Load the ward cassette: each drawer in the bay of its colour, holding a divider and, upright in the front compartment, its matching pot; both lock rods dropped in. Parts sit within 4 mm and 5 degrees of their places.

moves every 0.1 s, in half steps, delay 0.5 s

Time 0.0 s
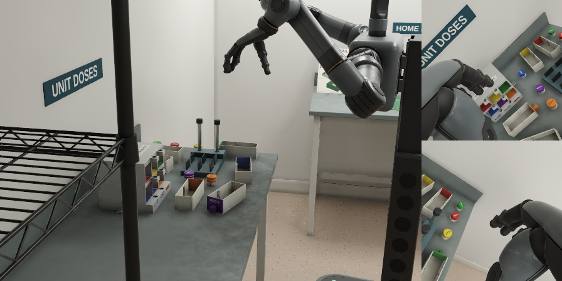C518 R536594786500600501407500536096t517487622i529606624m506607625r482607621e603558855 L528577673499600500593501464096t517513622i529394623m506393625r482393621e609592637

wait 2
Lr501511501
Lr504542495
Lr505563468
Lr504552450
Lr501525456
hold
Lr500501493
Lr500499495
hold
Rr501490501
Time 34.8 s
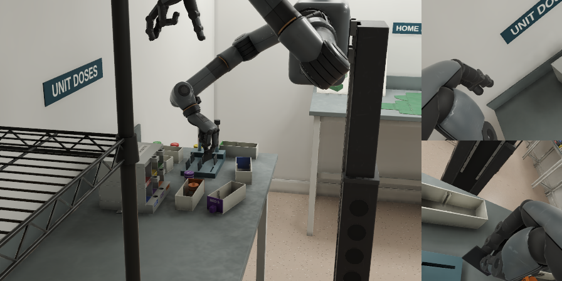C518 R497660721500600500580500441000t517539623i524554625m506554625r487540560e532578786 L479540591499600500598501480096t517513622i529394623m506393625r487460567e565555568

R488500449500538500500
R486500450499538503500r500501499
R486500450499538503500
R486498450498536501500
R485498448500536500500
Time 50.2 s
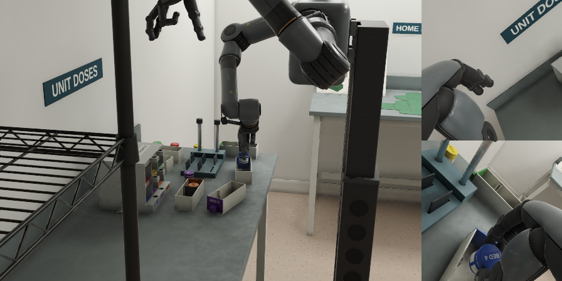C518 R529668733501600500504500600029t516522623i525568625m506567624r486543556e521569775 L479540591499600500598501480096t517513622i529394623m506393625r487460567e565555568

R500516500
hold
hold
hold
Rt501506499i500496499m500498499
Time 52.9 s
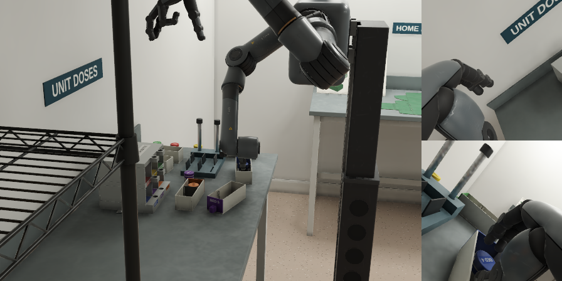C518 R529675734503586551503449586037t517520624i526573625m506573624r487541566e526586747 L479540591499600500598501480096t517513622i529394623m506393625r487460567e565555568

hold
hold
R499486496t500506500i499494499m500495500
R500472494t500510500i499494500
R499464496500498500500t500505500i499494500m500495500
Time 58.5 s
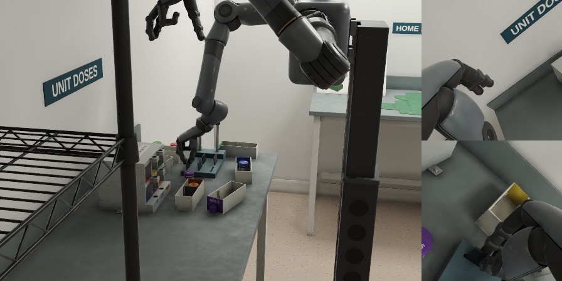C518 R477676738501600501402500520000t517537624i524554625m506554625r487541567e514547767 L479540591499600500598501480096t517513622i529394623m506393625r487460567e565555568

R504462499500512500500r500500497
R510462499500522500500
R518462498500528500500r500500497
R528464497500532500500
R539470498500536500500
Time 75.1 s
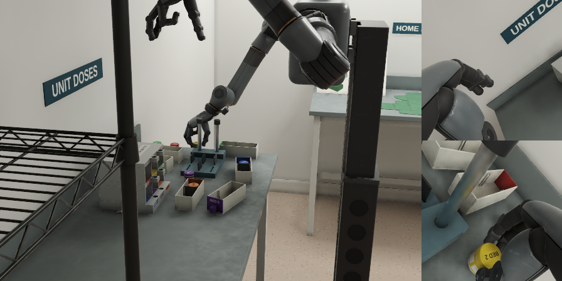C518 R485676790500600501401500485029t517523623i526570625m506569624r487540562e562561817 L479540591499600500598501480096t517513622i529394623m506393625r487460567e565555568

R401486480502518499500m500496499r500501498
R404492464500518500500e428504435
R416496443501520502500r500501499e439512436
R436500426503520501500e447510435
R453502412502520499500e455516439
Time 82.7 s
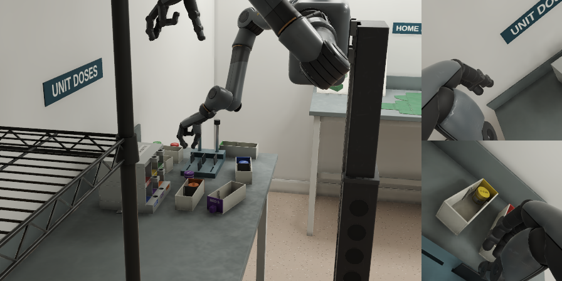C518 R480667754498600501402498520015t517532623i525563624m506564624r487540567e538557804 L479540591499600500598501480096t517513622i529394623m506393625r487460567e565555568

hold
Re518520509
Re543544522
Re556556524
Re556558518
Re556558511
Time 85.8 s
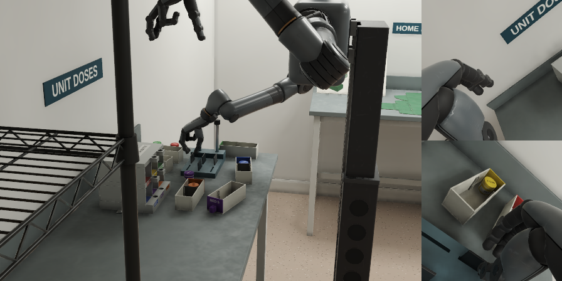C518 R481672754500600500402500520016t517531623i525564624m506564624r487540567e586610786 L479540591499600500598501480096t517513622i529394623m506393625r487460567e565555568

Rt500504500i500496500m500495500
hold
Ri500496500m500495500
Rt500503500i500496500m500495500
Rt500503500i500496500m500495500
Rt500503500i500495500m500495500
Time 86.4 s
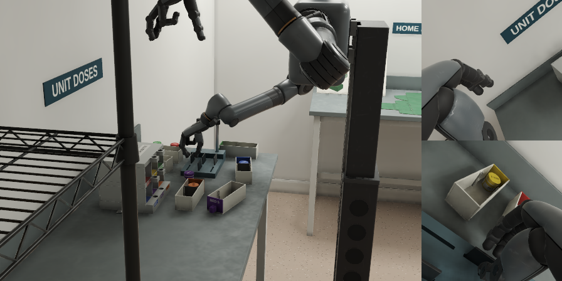C518 R481676754500600500402500520016t517531623i525564624m506564624r487540567e586610785 L479540591499600500598501480096t517513622i529394623m506393625r487460567e565555568

Rt500503500i500495500m500495500
Rt500503500i500495500
Rt500502499i500500499m500499499
Rt501506498i500499499m500498498r500500498
Rt501510496i500498498m500496497r500500497
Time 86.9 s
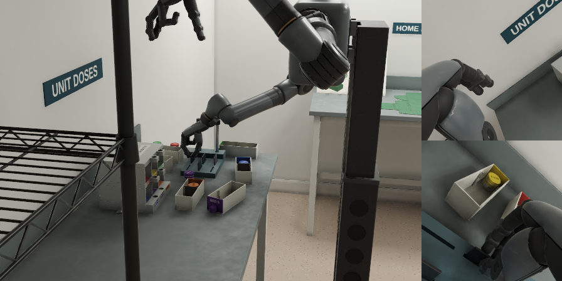C518 R481676754500600500402500520003t517536623i524557625m506555625r487540567e586610785 L479540591499600500598501480096t517513622i529394623m506393625r487460567e565555568

Rt501509497i500497499
R500490500i500496499m500495498r500500497
R500474500r500500497
R496456499500502500500r500500497
R489444497500506500500r500500497
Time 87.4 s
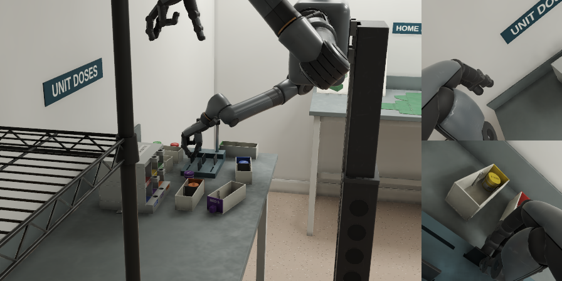C518 R481676754500600500402500520000t517537623i524554624m506554625r487540566e586610785 L479540591499600500598501480096t517513622i529394623m506393625r487460567e565555568

R467442494500508500500
R442450489500510500500r500501497
R419464484500510500500e420500475
R402478483500512500500e407494467
R398492483500512500500r500501499
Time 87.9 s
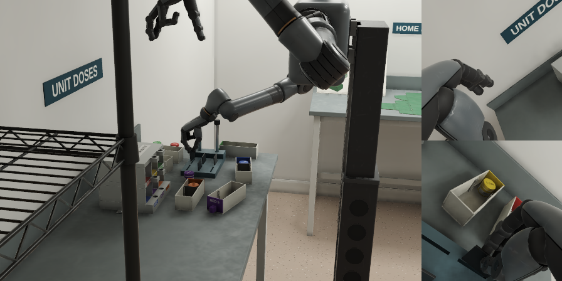C518 R480669754500600500402500521000t517538623i524554624m506553624r487540561e586610786 L479540591499600500598501480096t517513622i529394623m506393625r487460567e565555568

R400498482500512500500
R410500483501510502500
R424502487501508502500
R447510492501506502500
R472518497501504502500
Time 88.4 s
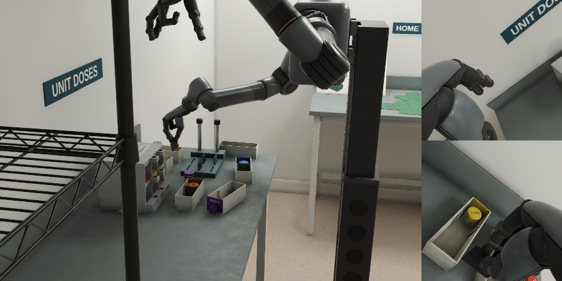C518 R461659751500600500405500530000t517538623i524554624m506553624r487541558e570610781 L479540591499600500598501480096t517513622i529394623m506393625r487460567e565555568

R489518499
R498510501
hold
hold
hold
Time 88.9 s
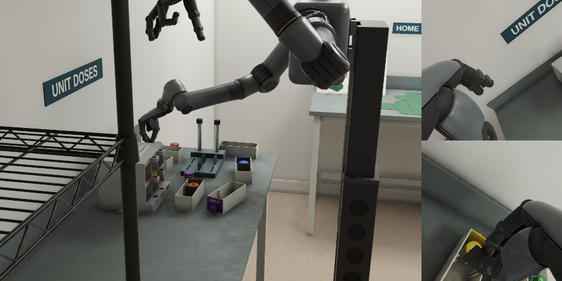C518 R441661747500600501407500537000t517538623i524554624m506553624r487542557e549605769 L479540591499600500598501480096t517513622i529394623m506393625r487460567e566555568

R500502500501498502500
R500504500501496504500
R501504502501496504500
R501502502501494504500
R501502502502494506500
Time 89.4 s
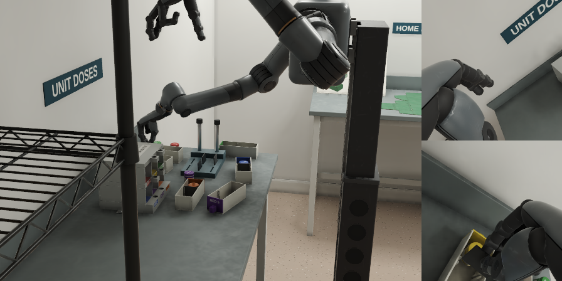C518 R440662747500600501407499538000t517538623i524554624m506553624r487542557e548604768 L479540591499600500598501480096t517513622i529394623m506393625r487460567e565555568

R503502501502494506500
R500502500502494506500
R500504500501494504500
R501508502
R501512502501498502500
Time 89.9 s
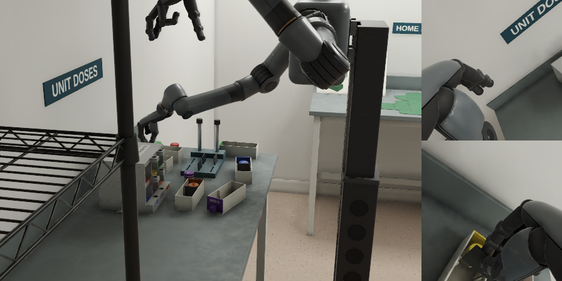C518 R440663747496600502406496534000t517538623i524554624m506553624r487542557e549605769 L479540591499600500598501480096t517513622i529394623m506393625r487460567e565555568

R500516500
R502518499
R502522499
R500528500
R500530500
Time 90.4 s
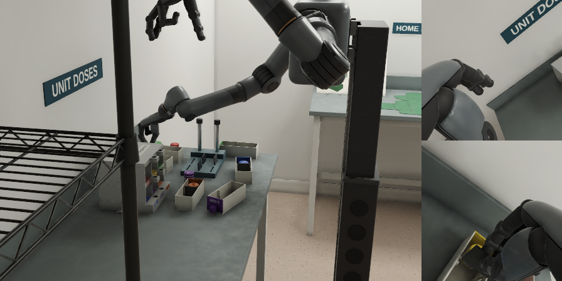C518 R440664748493600503405492530000t517538623i524554624m506553624r487542557e551606770 L479540591499600500598501480096t517513622i529394623m506393625r487460567e565555568

R500530500
R500520500
hold
hold
hold
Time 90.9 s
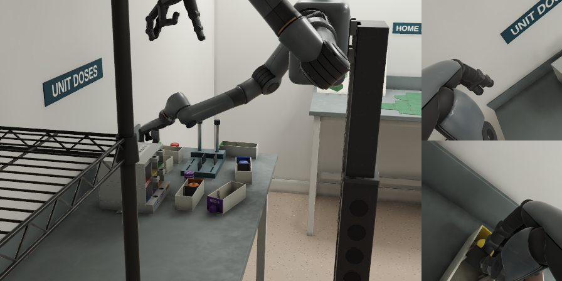C518 R440671748492600503405492529000t517538623i524554624m506553624r487542557e551606768 L479540591499600500598501480096t517513622i529394623m506393625r487460567e565555568

Rt500504499i500498499m500498499
R500498500t500499500i500499500m500499500
R500496500i500501500m500501500
Rt500499500i500502500m500502500
R501498502t500499500i500503500m500503500
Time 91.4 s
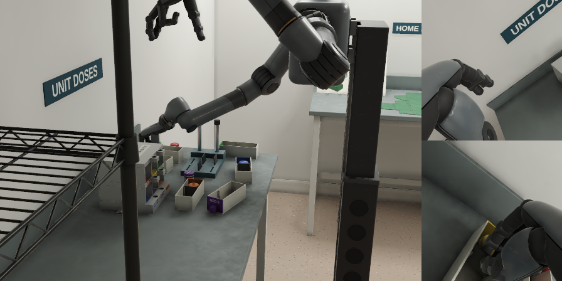C518 R440674747492600503405492529000t517538623i524554624m506553624r487542557e550606766 L479540591499600500598501480096t517513622i529394623m506393625r487460567e565555568

R501494502t500497500i500503500m500503500
R500484500t500491500i501509500m500511500r500499503e501496515
R503474497t500486500i501514500m500516500r500499505e504498518
R513472489500496500500t500482500i502518500m500519500r500498506
R529480478499490498500t500485500i501515500m500515500r500500506
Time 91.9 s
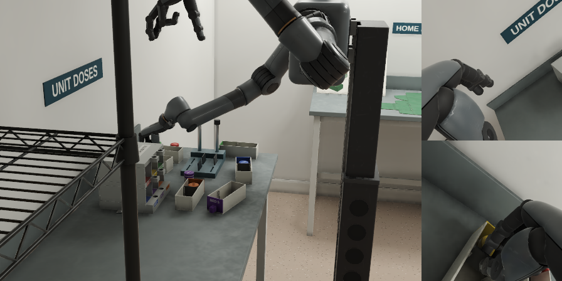C518 R440674748492600503405492529002t517536623i524556625m506554625r487542557e550606767 L479540591499600500598501480096t517513622i529394623m506393625r487460567e565555568

R545490464499484496500t500492500r500500504
R558496452499480496500r500500503
R568500444499478496500
R575500440499476496500
R578500437498476494500e541510516
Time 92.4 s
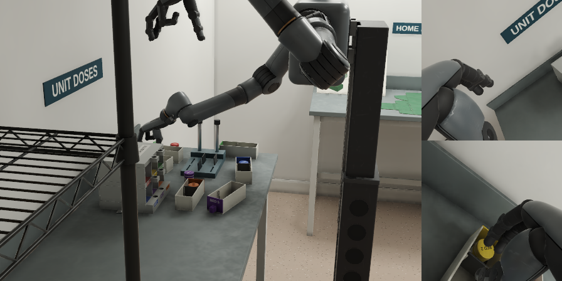C518 R442669746492600503404492527036t517520623i526573625m506573625r487540563e551606770 L479540591499600500598501480096t517513622i529394623m506393625r487460567e565555568

R576500437500476494500e537506515
R573500439501476496500e533506510
R569504442501478496500e530506507
R560508451498480494500
R545514462499484496500
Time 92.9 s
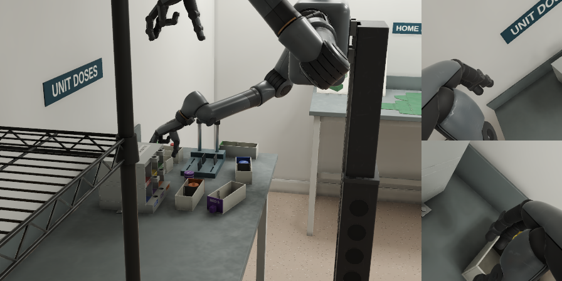C518 R459668732495600500400495508048t517515623i526579625m506579625r487540566e563610774 L479540591499600500598501480096t517513622i529394623m506393625r487460567e565555568

R527524479499490498500
R511528490499494498500
R503518497
hold
hold
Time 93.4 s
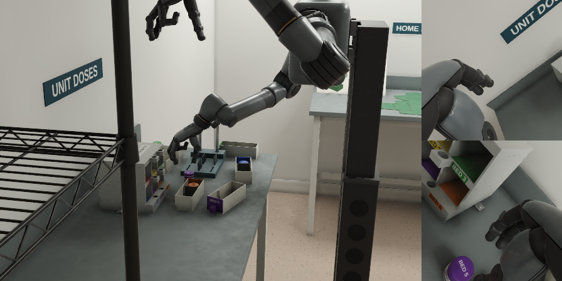C518 R476668718499600500401499490048t517515623i526579625m506579625r487540566e571612776 L479540591499600500598501480096t517513622i529394623m506393625r487460567e565555568

hold
R500514500
R498526501502500499500
R500532500503500501500
R500528500
R500518500
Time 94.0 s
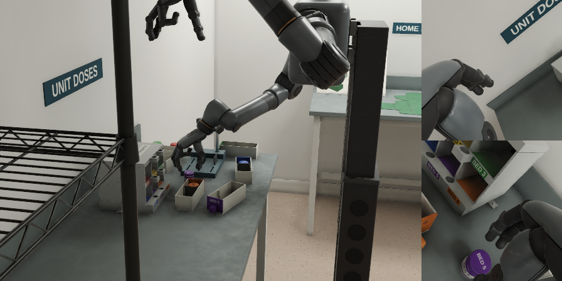C518 R480673715500600500401500484048t517515623i526579625m506579625r487540566e573613776 L479540591499600500598501480096t517513622i529394623m506393625r487460567e565555568

hold
hold
hold
Rt500506500i500495500m500495500
hold
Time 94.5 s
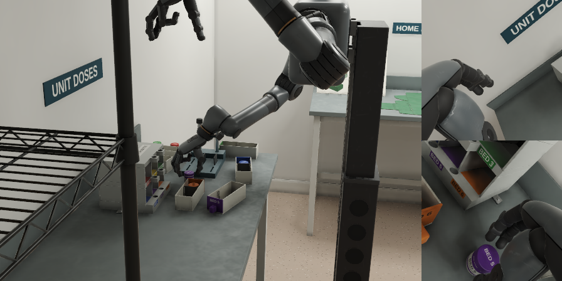C518 R480679715499600501401500484048t517515623i526579625m506579625r487540566e573613774 L479540591499600500598501480096t517513622i529394623m506393625r487460567e565555568

Ri500495500m500495500
Rt500504500i500495500m500495500
Ri500495500m500495500
Rt500503500i500495500m500495500
Rt500499500i500499500m500495500
Ri500501500m500495500
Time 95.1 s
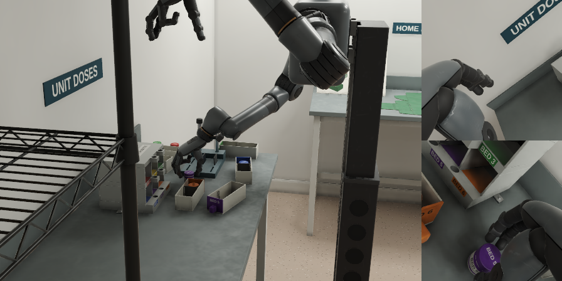C518 R479680715499600501401500484040t517519623i526575625m506576625r487540566e573613773 L479540591499600500598501480096t517513622i529394623m506393625r487460567e565555568

Rt500499500m500495500
Rt500504500i500497500m500500499
Rt500508499i500496499m500500499r500500497
Rt500507499
R502490499500498500500t500506499i500497499m500497499r500500497
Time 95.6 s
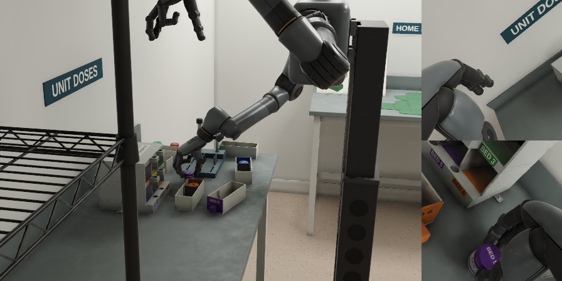C518 R480680715499600501401500484032t517522623i526570625m506569625r487540566e573613773 L479540591499600500598501480096t517513622i529394623m506393625r487460567e565555568

R502476499500496500500t501506499i500496500r500500497
R503458495500490500500t501507499m500496499r500500497
R508442487500482500500r500500497
R519438469500474500500r500500497e485484530
R530444448500468500500
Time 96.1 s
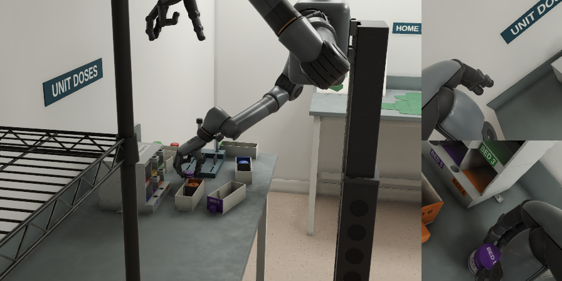C518 R480680715499600501401500484030t517522623i526570625m506568624r487540565e573613773 L479540591499600500598501480096t517513622i529394623m506393625r487460567e565555568

R539456433499466498500t501509499i500495499r500501498
R544470423499466498500t501508499i500496499
R549484417500466500500r500501499
R550494414500466500500r500501499
R550498414500464500500r500501499
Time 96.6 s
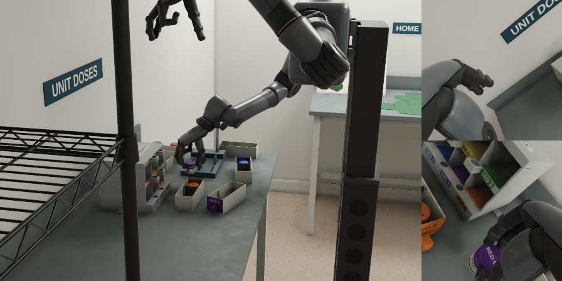C518 R482668711499600501404499472029t517522623i526569625m506567624r487540560e571611779 L479540591499600500598501480096t517513622i529394623m506393625r487460567e565555568

R549500417500464500500
R549500417499466498500t501509498i500495499r500501499
R549500419499468498500t500507498i500496499e467498471
R544502427500470500500t500508498e469496470
R537504438500474500500t500507499
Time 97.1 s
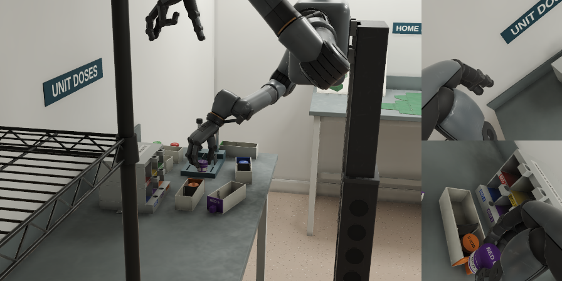C518 R492661693499600501416500446029t517522624i526569625m506567624r487541558e567610777 L479540591499600500598501480096t517513622i529394623m506393625r487460567e565555568

R526508456499480498500
R514518479499488498500t501507499
R506518492m500497499
hold
R500500500498500501500
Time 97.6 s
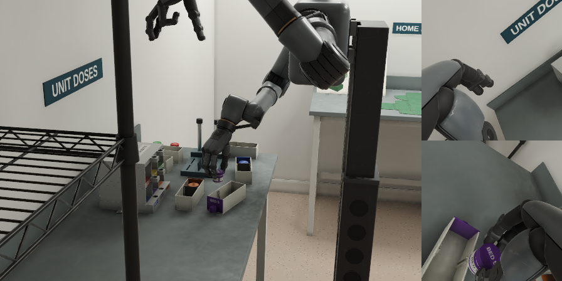C518 R506661669499600501439500421029t517522623i526569625m506567624r486543556e559610769 L479540591499600500598501480096t517513622i529394623m506393625r487460567e565555568

hold
R500500500
R500506500
R500516500
R499526503
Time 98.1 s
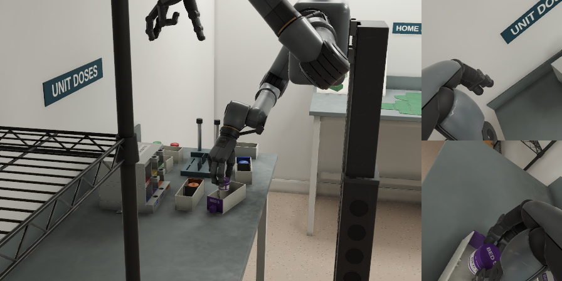C518 R510665663499600501447501415029t517522623i526569625m506567624r486543556e557610765 L479540591499600500598501480096t517513622i529394623m506393625r487460567e565555568

R500532500
R500536500
R500538500
R500536500
R500532500
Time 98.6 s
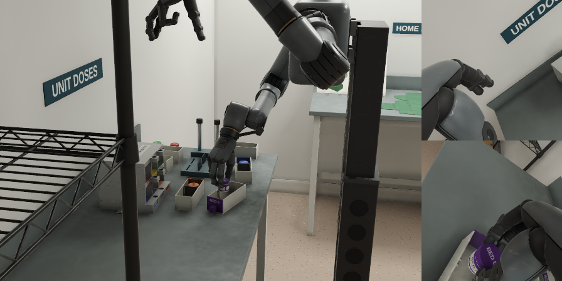C518 R510666663499600501447500415029t517522623i526569625m506567624r486543556e558611765 L479540591499600500598501480096t517513622i529394623m506393625r487460567e565555568

R500522500
R501510502
hold
hold
Rt500504500i500498500m500499500
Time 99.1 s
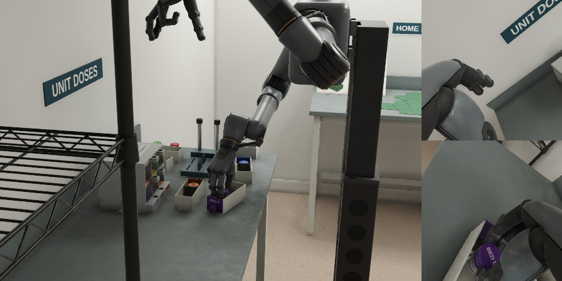C518 R510676662499600501447500415029t517522623i526569625m506567624r486543556e560612763 L479540591499600500598501480096t517513622i529394623m506393625r487460567e565555568

R500500500t500501500i500499500m500499500
Rt500499500i500501500m500501500
Rt500498500i500502500m500502500
Rt500498500i500503500m500503500
Rt500498500
Rt500499500
